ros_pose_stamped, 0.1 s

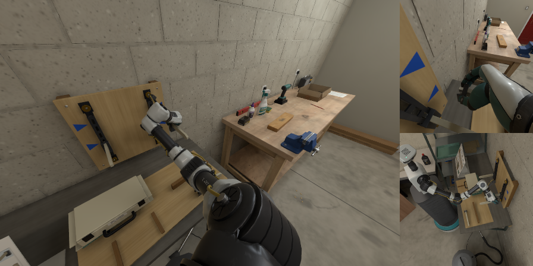R 530 -605 284, 50 -25 -83, -40 -91 3, 29, tips 14 23 124, 24 67 126, 6 68 125, -10 42 56, -22 42 51. Base. Head -60 36. Camera 37 -83 707, 40 -70 -58, -87 -50 0
pose: {position: {x: 0.5299, y: -0.6049, z: 0.2843}, orientation: {x: 0.936, y: -0.194, z: 0.284, w: 0.072}}
gripper: {position: 0.0295}
thumb: {thumb_x: 0.0138, thumb_y: 0.0234, thumb_z: 0.1242}
index: {index_x: 0.0236, index_y: 0.0675, index_z: 0.1258}
middle: {middle_x: 0.0062, middle_y: 0.0683, middle_z: 0.1253}
ring: {ring_x: -0.0099, ring_y: 0.0421, ring_z: 0.0562}
little: {little_x: -0.0217, little_y: 0.0419, little_z: 0.0513}
base: {forward: 0.0000, left: 0.0000, turn_left: 0.000}
head: {pan: -1.053, tilt: 0.620}

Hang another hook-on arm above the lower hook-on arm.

pose: {position: {x: 0.5612, y: -0.5817, z: 0.3349}, orientation: {x: 0.940, y: -0.196, z: 0.272, w: 0.065}}
gripper: {position: 0.0146}
thumb: {thumb_x: 0.0197, thumb_y: 0.0633, thumb_z: 0.1072}
index: {index_x: 0.0207, index_y: 0.0445, index_z: 0.1178}
middle: {middle_x: 0.0054, middle_y: 0.0493, middle_z: 0.1171}
ring: {ring_x: -0.0100, ring_y: 0.0423, ring_z: 0.0559}
little: {little_x: -0.0213, little_y: 0.0419, little_z: 0.0512}
base: {forward: 0.0000, left: 0.0001, turn_left: 0.000}
head: {pan: -1.050, tilt: 0.620}
